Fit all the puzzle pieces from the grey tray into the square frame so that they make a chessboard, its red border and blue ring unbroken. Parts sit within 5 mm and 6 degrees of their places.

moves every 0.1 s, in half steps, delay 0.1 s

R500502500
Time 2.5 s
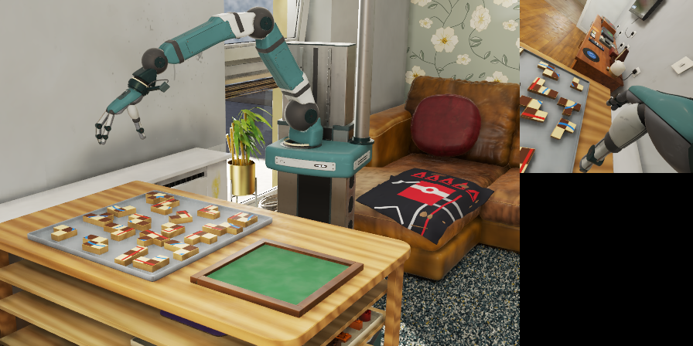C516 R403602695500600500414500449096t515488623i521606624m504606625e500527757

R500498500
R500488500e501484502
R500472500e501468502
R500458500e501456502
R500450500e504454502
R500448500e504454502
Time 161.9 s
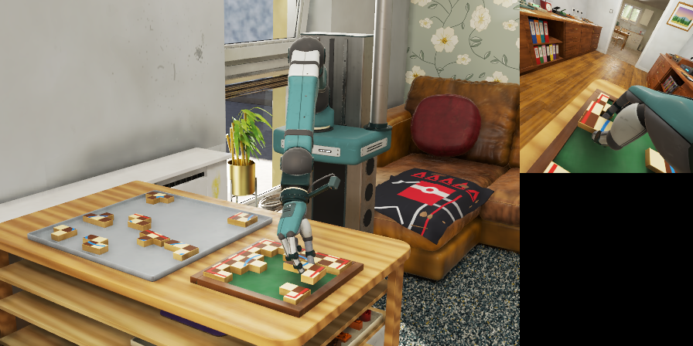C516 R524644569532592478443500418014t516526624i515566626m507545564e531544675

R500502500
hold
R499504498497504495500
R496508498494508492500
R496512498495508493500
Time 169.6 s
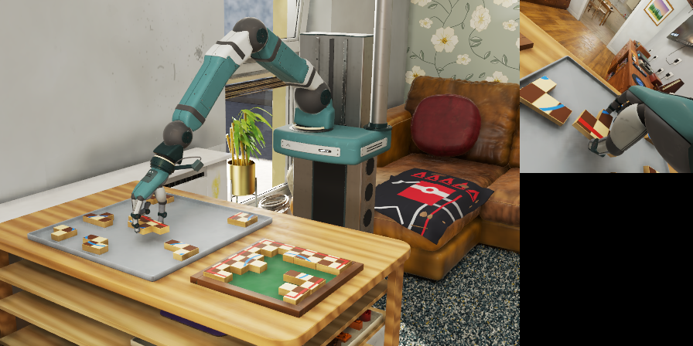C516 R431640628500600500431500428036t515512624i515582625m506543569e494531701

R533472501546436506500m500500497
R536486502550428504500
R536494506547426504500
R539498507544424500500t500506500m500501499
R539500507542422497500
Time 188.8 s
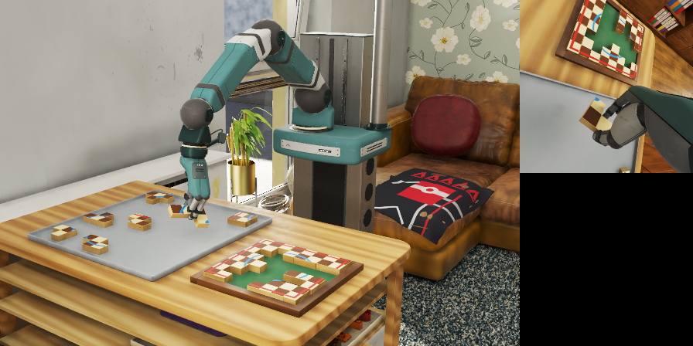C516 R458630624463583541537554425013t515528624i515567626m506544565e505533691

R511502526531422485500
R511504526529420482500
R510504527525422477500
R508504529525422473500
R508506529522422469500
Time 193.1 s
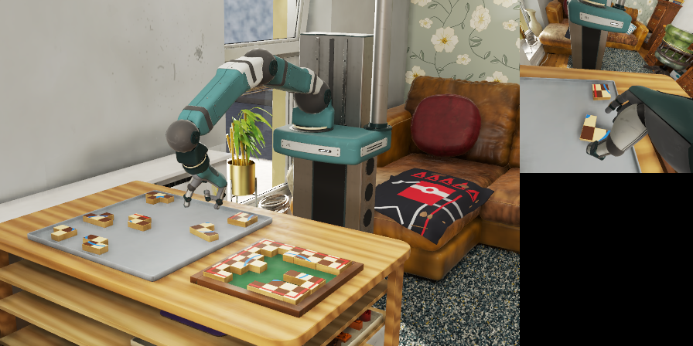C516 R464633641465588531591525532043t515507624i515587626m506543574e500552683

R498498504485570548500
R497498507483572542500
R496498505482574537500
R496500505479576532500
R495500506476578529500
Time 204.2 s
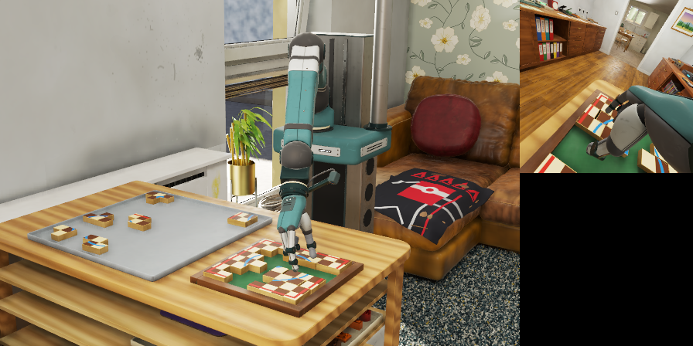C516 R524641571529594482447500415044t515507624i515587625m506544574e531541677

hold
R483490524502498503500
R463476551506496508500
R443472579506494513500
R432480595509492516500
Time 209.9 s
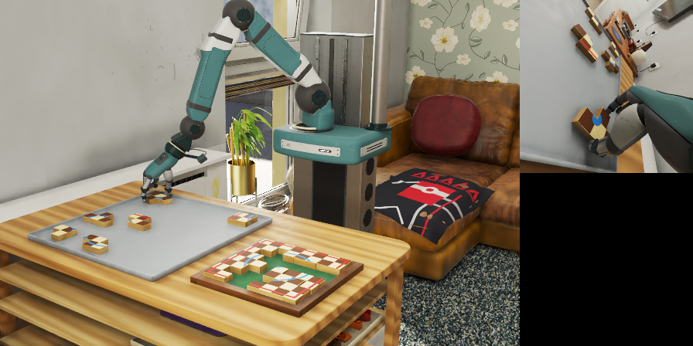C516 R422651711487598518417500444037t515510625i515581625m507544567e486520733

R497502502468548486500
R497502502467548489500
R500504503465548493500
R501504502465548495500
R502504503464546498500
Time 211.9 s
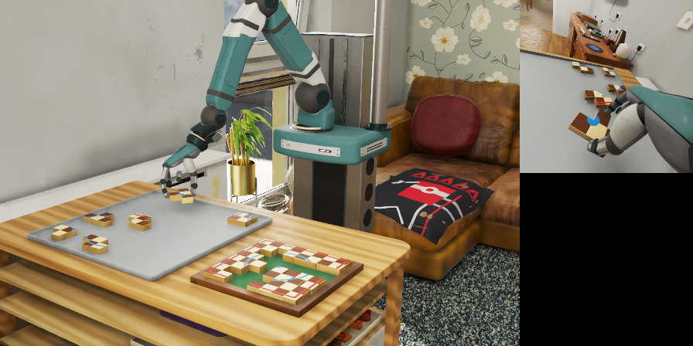C516 R446637674507596473403500474037t515510625i515581625m507544565e503511723

R581500379500468500500
R581500379497470500500
R584502379499470498500
R584504379499470498500
R584506379499472498500
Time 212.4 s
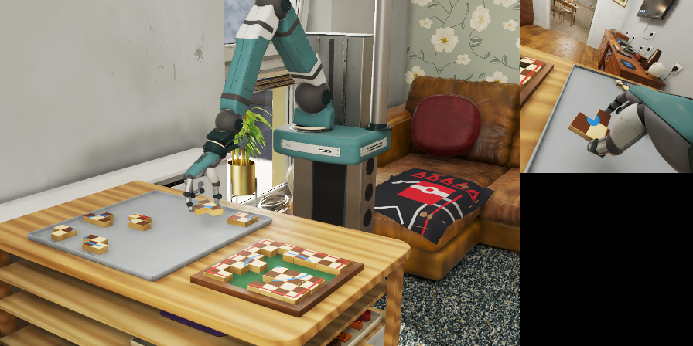C516 R466636645514596476414500449037t515510625i515581625m507544565e510513711

R581506379497474500500
R582508381497474500500
R582510381500476500500
R580512382499478498500
R580514382497478500500
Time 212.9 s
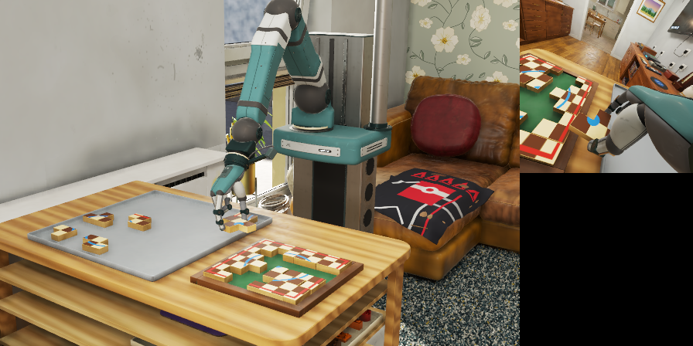C516 R486637615520596480429500430037t515510625i515581625m507544565e517520698

R579518387497480500500
R576522392500482500500
R559526417499486498500
R539528445497492500500
R520520473497496500500
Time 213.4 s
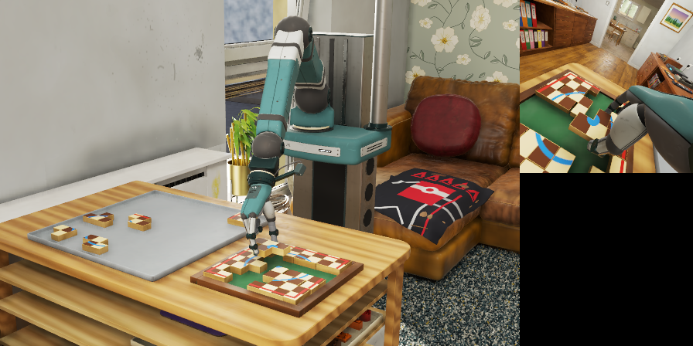C516 R504642589523596484441501419037t515510625i515581625m507544565e523532684

hold
hold
hold
R500504500499502498500
R499508498498504497500
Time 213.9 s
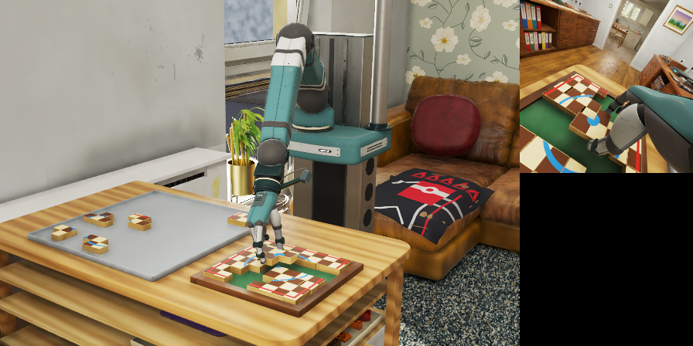C516 R506644585523596484443500418037t515510625i515581625m507544565e524535682

R499512498
R498514501
R498514501
R500514500
hold
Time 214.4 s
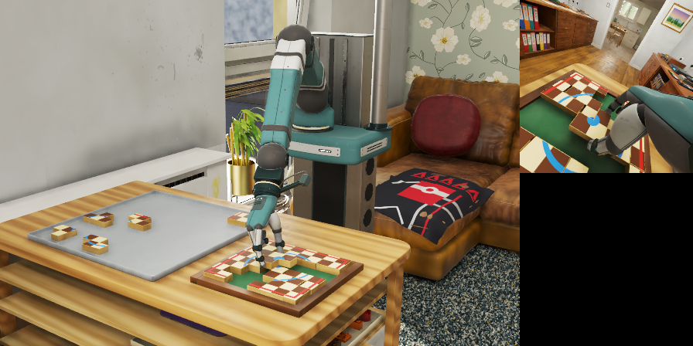C516 R506646585524595482441500419037t515510625i515581625m507544565e523536681

Rt499507499m500501499
hold
R498506501
hold
hold
R500504500
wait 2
R501514502
R500524500
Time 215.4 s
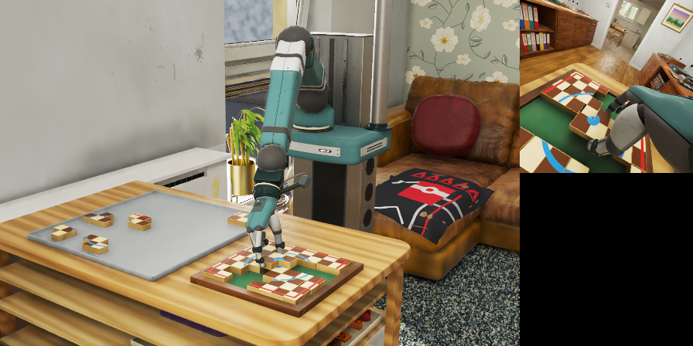C516 R506647585524595482441500419037t516510624i515580625m507545564e523537681

R499522498
R498514497
hold
hold
hold
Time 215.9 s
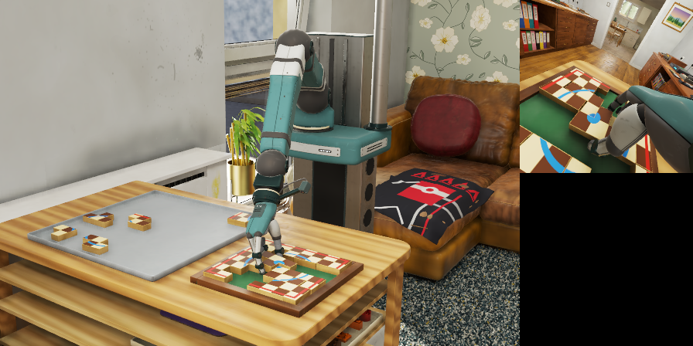C516 R506650585524595482441500419037t515510624i515581625m507545564e523539679

Rt500504500i501497500
Rt501500500i500499500
Rt500498500i500502500
Rt500496500i500504500
Rt500496500i500504500
Rt500498500i500504500m500500501
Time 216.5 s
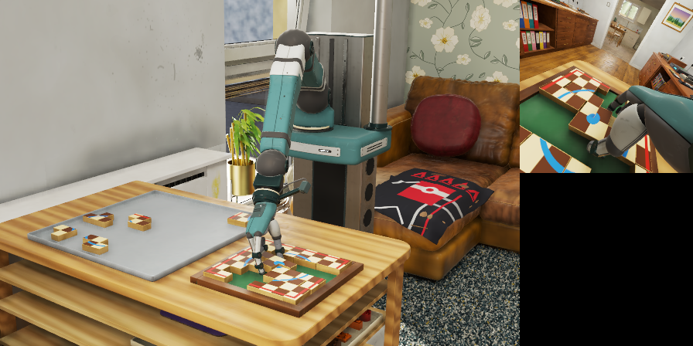C516 R506650585524595482441500419041t515508624i515583625m507545564e523539679

Rm500499505
Rm500499507
R500494500m500499507
R500480500m500500505
R500470500
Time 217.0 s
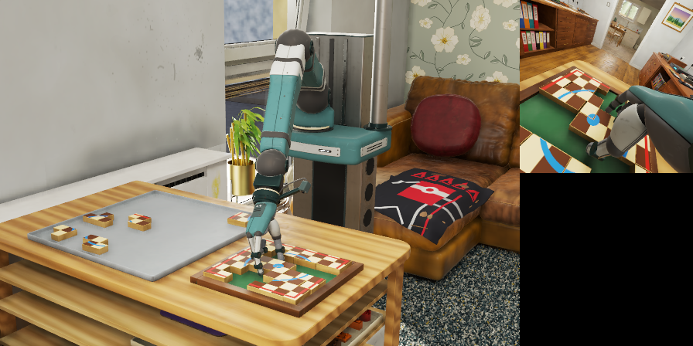C516 R506649585524595482441500419044t515506624i515587625m507544571e523539679

R500468500
R500476500m500500501
hold
hold
hold
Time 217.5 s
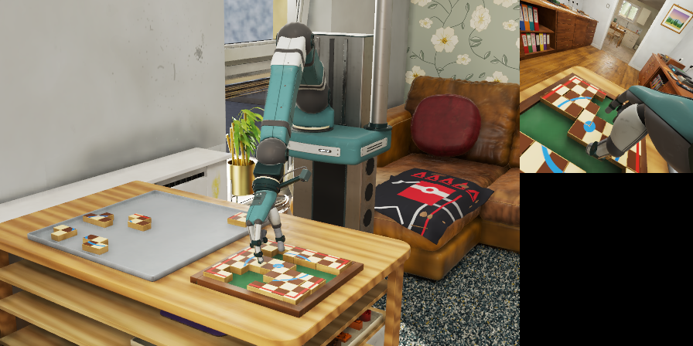C516 R506643585524595482441500419044t515506624i515587625m506544574e524535682

R479488515502500503500
R453476534505500507500
R425472553507500510500
R410480566509500513500
R402486572509500513500
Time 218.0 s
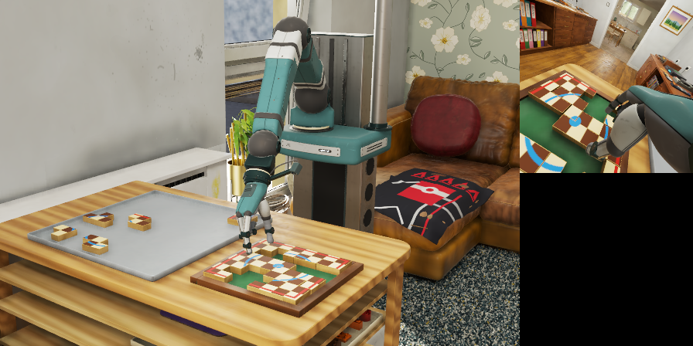C516 R498639591520597485441499419044t515506624i515587625m506544574e521531686

R397490573511500512500
R396492574512500514500
R396494574512500514500
R396496574509500513500
R394500575509500513500
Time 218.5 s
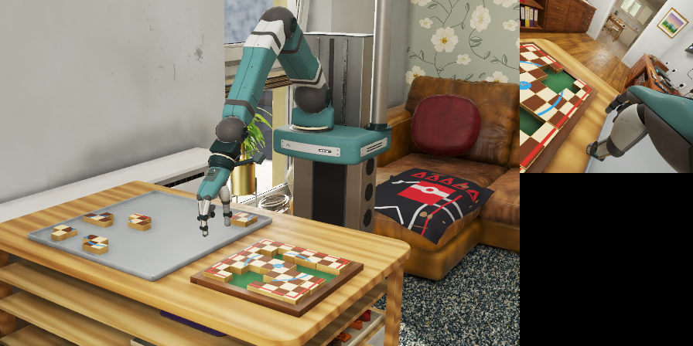C516 R472636609509599494441500419044t515506624i515587625m506544574e512525695

R394500575510500515500
R395500577510500515500
R395502577510500515500
R395504577510500515500
R396506574512500514500
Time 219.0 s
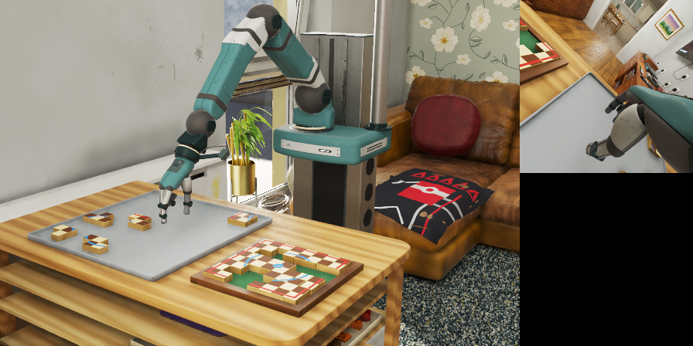C516 R445635629496600502441499419044t515506624i515587625m506544574e502523703

R394506575510500515500
R395508577510500515500
R395510577509500513500
R397514576509500513500
R397516576509500513500
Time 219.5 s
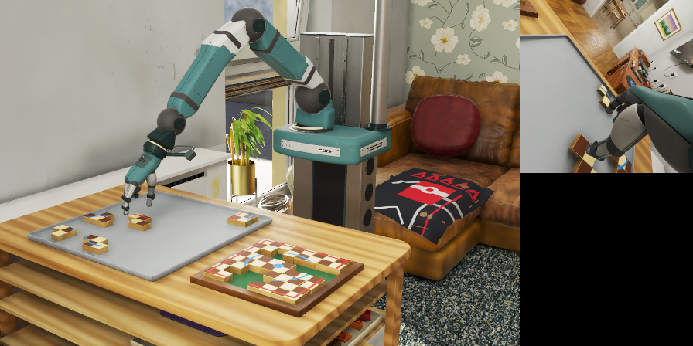C516 R419637648485598511441500419044t515506624i515587625m506544574e491527709

R401520575509500513500
R409524569509500513500
R431528551507500510500
R455528534505500507500
R478520518
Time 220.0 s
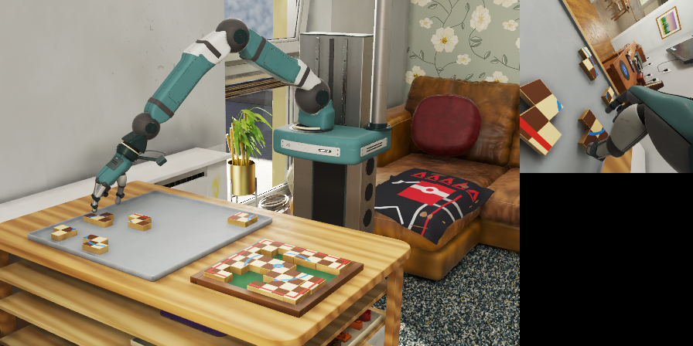C516 R395641665475595519441500419044t515506624i515587625m506544574e480534715

hold
hold
hold
R500510500
R500520500
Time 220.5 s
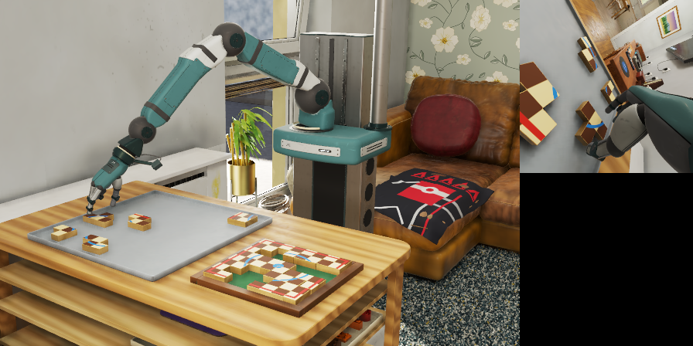C516 R392644667473594520441500419044t515506624i515587625m506544574e479537715

R500530500
R500532500
R500522500
hold
R500502500
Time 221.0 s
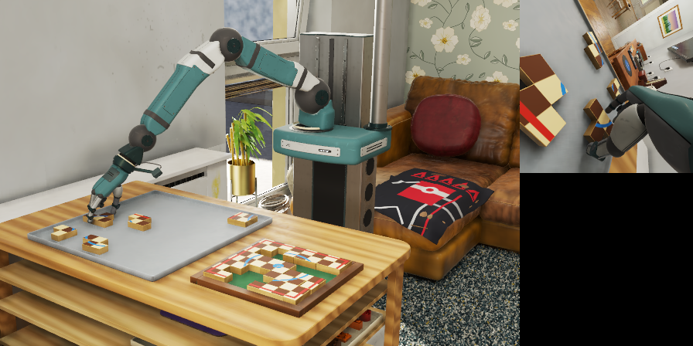C516 R392649667473594520441500419044t515506624i515587625m506544574e477540714

hold
Rt500506500i500494500
hold
Ri500494500
Rt500500501i500499500
Rt500504500i500496500m500500499
Rt500507500i500493500m500500497
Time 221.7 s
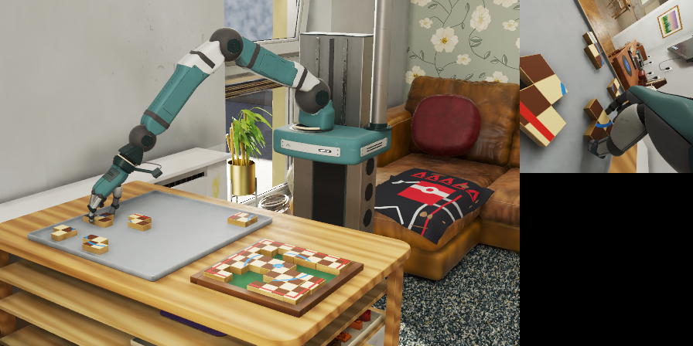C516 R392649667473594520441500419038t515510624i515582625m506544574e477540714

R500502500497502500500
R498502501491516491500t501507500i501493500m500500497
R495502503482530481500m500500497
R492502503475542476500m500500497
R495502503473548475500m500500497
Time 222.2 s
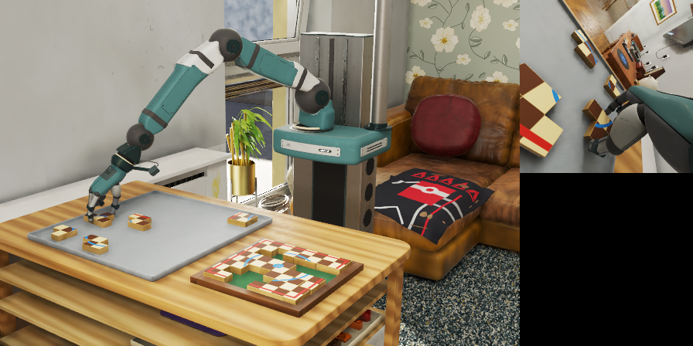C516 R392649667484597515430499429036t514511625i516581625m507544569e476540714

R496502505469552478500
R496504505466552480500m500500497
R496504508466552483500
R499506508464552487500
R499506508461552491500
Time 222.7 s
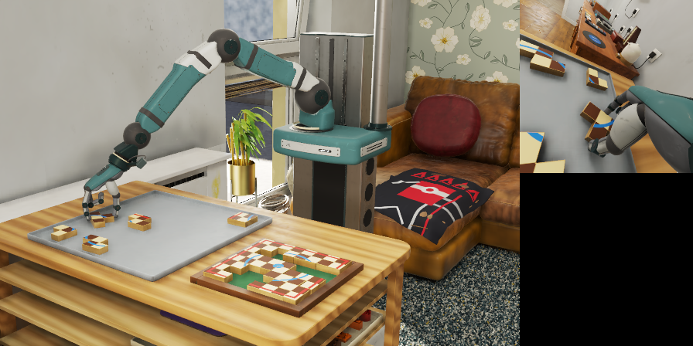C516 R392649667503599489405500468036t515511625i516581626m507544565e475541716

R500506507461548493500
R500506507462542495500
R502502506467534499500
R501488504487514499500
R502468499507492500500
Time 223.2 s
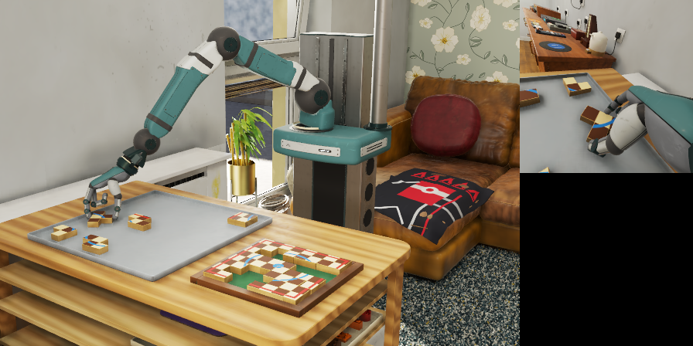C516 R392650668498591458400500504036t515511625i516581626m507544565e475539718

R515452487520476501500
R538446473523468501500
R572456454516470501500
R602470440507474500500
R616482432502478499500
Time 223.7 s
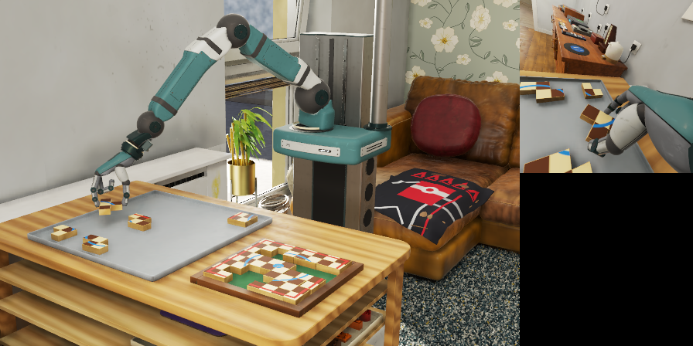C516 R403638662504596472401500483036t515511625i516581626m507544565e482531717

R620488430500478500500
R621494429500478500500
R620496427500476500500
R622498426499476498500
R622500426499476498500
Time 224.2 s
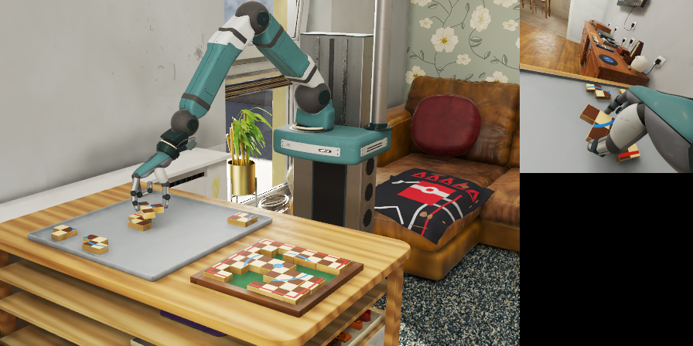C516 R432635645509596474407499464036t515511625i516581626m507544565e495522712

R623502428502474499500
R623502428500474500500
R623504428500474500500
R623504428499474498500
R622506426500472500500
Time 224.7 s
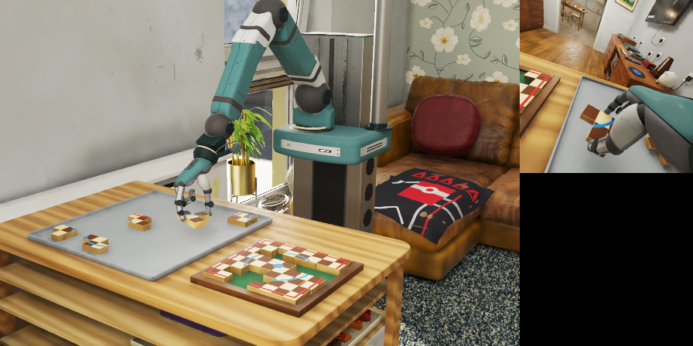C516 R463635627515596477418499443036t515511625i516581626m507544565e507519705

R623508428500472500500
R623510428499474498500
R623512428499474498500
R620518430500474500500
R613524435500476500500
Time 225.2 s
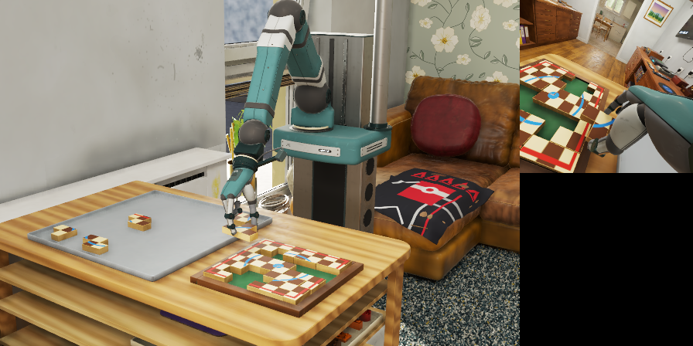C516 R493637610521596481433500425036t515511625i516581626m507544565e518520696

R589528452499482498500
R558528468499490498500
R530518484
R513508494500498500500
hold
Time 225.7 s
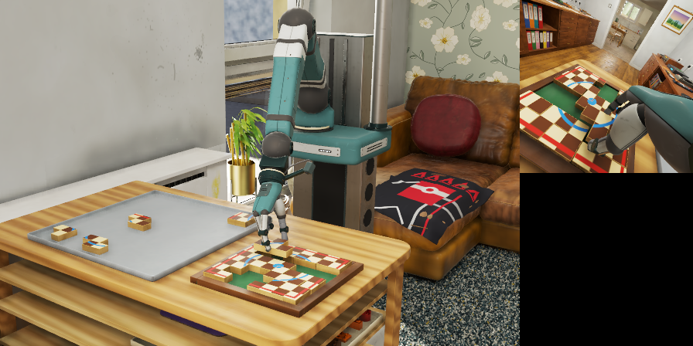C516 R510643601523596484442500418036t515511625i516581626m507544565e525526688

R500502500
Rt502507499i500493499m500501499
R498506501498504497500
R498508501497506495500
R498512501
R500514500
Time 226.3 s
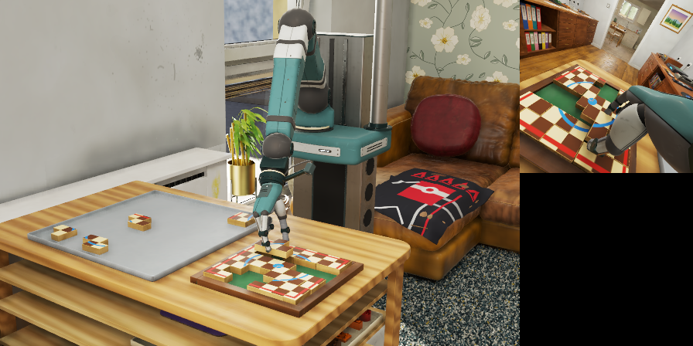C516 R510643601524595482441500419037t517511624i515581625m507545564e525526688

R500516500
R500516500
Rt499507500
R497504500
R498502501
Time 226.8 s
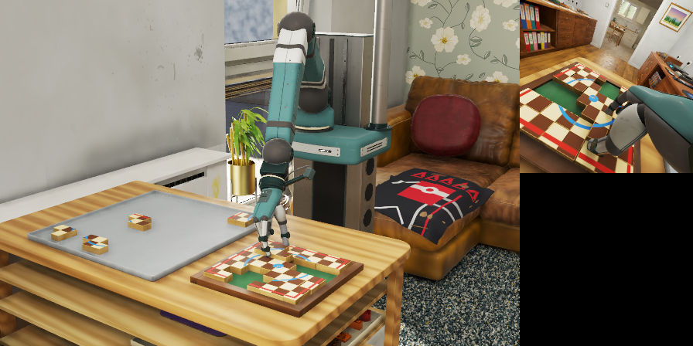C516 R510647600524595482440500420037t517511624i515581625m507545564e525528687

R500502503
R501502502
hold
hold
hold
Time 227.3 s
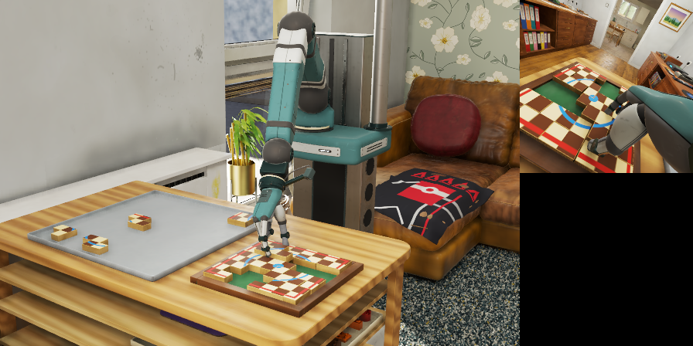C516 R510646601524595482440500420037t516511624i515581625m507545564e525528687

Rt500503500i500497500
Rt501500500i500499500
Rt500498500i500502500
Rt500496500i500504500
Rt500496500i500504500
hold
Rt500498500
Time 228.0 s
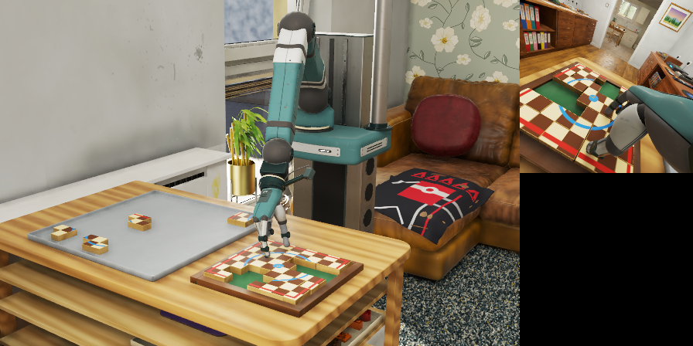C516 R510646601524595482440500420044t516506624i515586625m507545564e525528687

hold
R500494500
R500480500
R500468500t500501500i500501500m500499504
R500468500m500500506
R500478500t499501500m500500506
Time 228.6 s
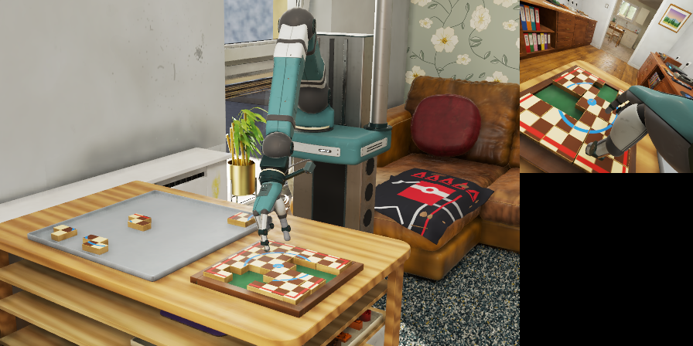C516 R510642601524595482440500420044t516506624i515586625m507544567e525526688

R500492500m500500505
Rm500499504
hold
hold
R473488510501502502500t500511500i500487500m500500501
R442474519503504505500
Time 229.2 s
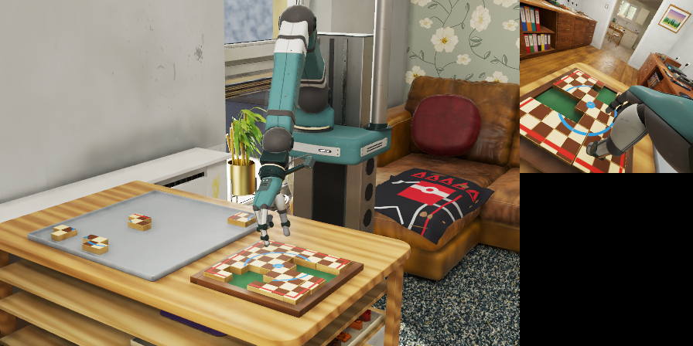C516 R510640601524595482440500420044t515506624i515587625m507543574e526524690

R409472528507504510500t500511500i500488500
R389480534511504512500t500508500i500495500
R377488538511504512500t501506499i501491499m500500499
R374490543509504513500t500501500i500499500m499500500
R372494541509504513500t501507499i501492499m500500499
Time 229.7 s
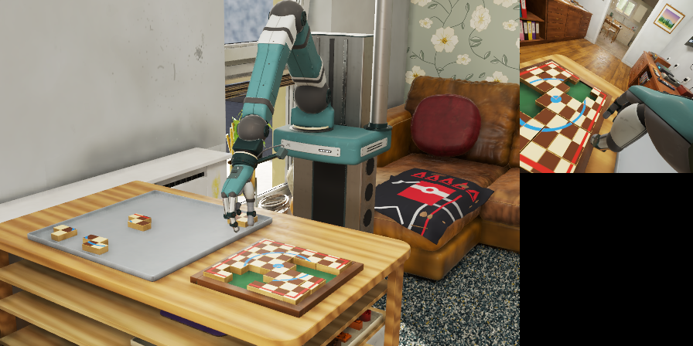C516 R487634608516598487438500422021t515521624i515571625m507543574e518521696

R372496541511502512500t499500500i500503500m500500501
R372498541511502512500t500499500
R372500541509500513500i499505501
R372502541509500513500
R372504541511500512500
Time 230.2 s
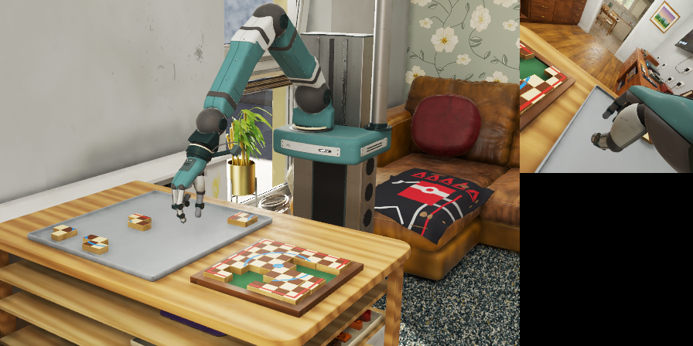C516 R455632618505600496436500423020t515522624i516571625m506543575e506524700

R372502541509498513500
R374504543510498515500
R374508543509498513500
R374510543509498513500
R375512542509496513500
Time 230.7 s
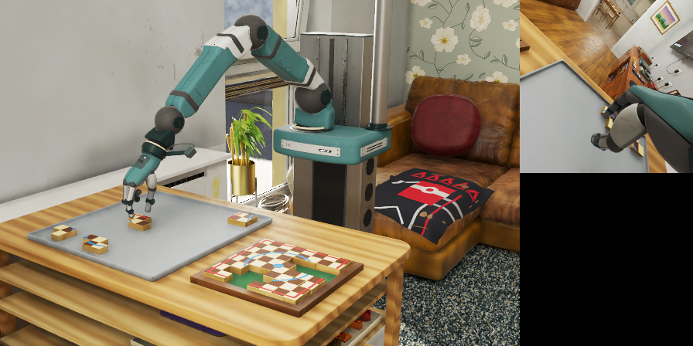C516 R423633629494600505437500423021t515521624i515572626m506543575e493532702

R375512542510496515500
R375516542509496513500
R375520542509496513500
R380528538509496513500
R389534537508496514500
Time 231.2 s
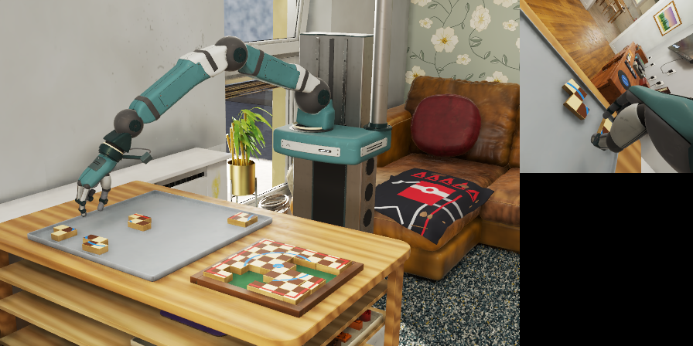C516 R391636639483598514439501421021t515521624i515572626m506543575e478548704

R419538528505498511500
R449536519503498508500
R476524507
hold
hold
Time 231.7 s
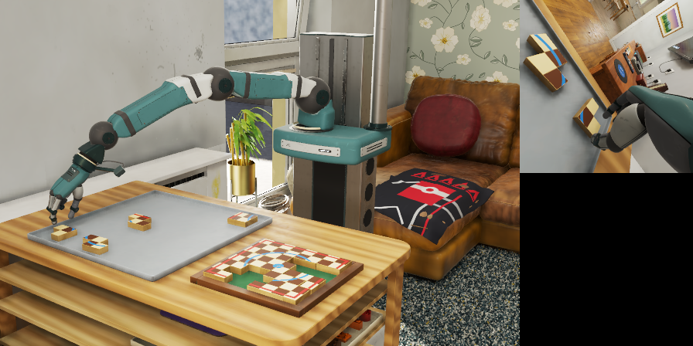C516 R372644645476595518441500419021t515521624i515572626m506543575e470567706

hold
R502510499
R500520497
R500530497
R499532498
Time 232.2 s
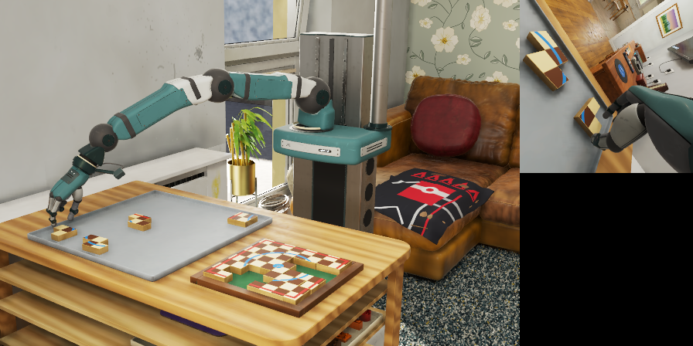C516 R372645645475595518441500419021t515521624i515572626m506543575e470568706

R500520500
R500508500
hold
hold
Rt500505501i500494500
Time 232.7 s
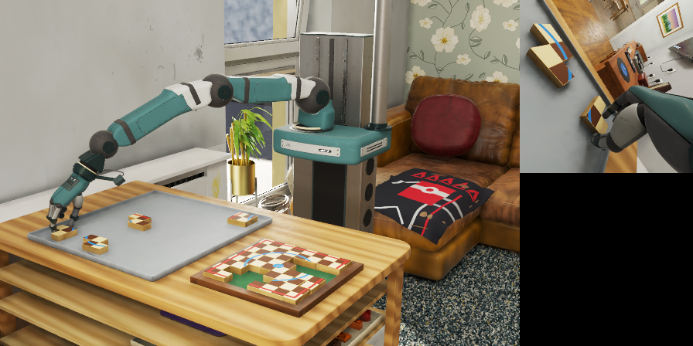C516 R372649645475595517441500419021t515521624i515572626m506543575e470571706

hold
Rt500505500i500493500
Rt500506500i500493500
Rt500504499i501495499m500500499
Rt500508498i501493498m500500497
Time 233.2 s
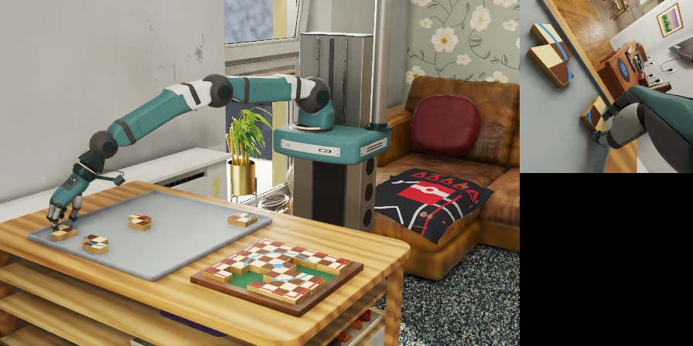C516 R372649645475595517441500419014t515526625i515566626m506543575e470571706

R500504500499502498500
R501502502493514490500t501510498i501491498m500500497
R501502502484530482500m500500497
R501502504477542477500
R502502506473548475500t501509498m500500497
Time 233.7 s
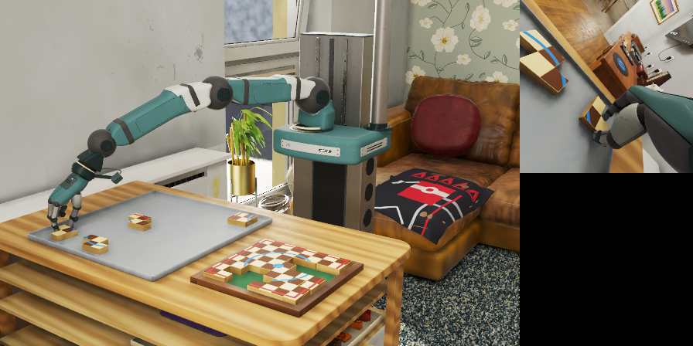C516 R373649645486598513431499428013t515526625i515566626m506544570e469573706

R503502508471550476500
R503504505469550480500m500500497
R505504507466550483500
R507504507465550485500m500500497
R509506509462550488500
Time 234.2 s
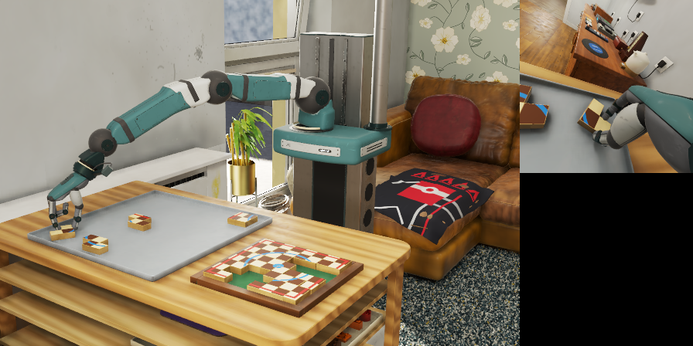C516 R374649646504599487406499466013t515527625i515566626m507544566e469569708

R510506507460548492500
R511506509462542495500
R509504509469532498500
R505486504487514499500
R503466498504496499500
